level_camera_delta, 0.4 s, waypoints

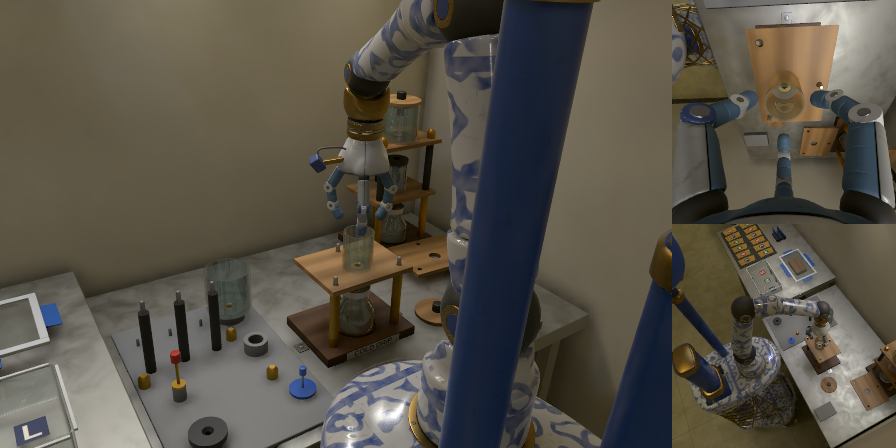R 55 427 915, 0 100 0, -1 0 100, 67, tips 0 -42 146, 36 21 146, -36 21 146. Base. Camera 676, 1 43 90, 100 -3 0

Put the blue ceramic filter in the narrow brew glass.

R500425500500500500499t500500500i500500500m500500500 B500500500
